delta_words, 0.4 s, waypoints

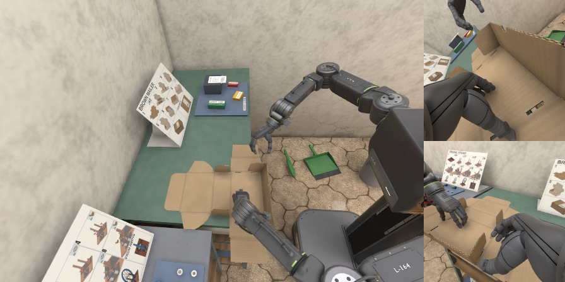R 146 734 568, 0 82 -57, -100 -1 -2, 44, tips 13 10 104, 18 67 105, 3 67 105, -11 67 102, -23 69 92. L 48 830 363, -4 100 1, -3 1 -100, 78, tips 14 5 105, 18 -84 106, 3 -87 104, -11 -86 103, -24 -85 87. Base. Camera 844, -7 75 66, 100 10 0

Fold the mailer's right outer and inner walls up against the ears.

R right 13 down 14 away 92 tipnear 1 ccw 6 tipleft 2 open 11t500495500i500504500m500506500r500506500l500507499 L left 1 down 9 near 2 tipnear 1 open 1t498500500i500499500m500501501r500500500l500500500 B500500500
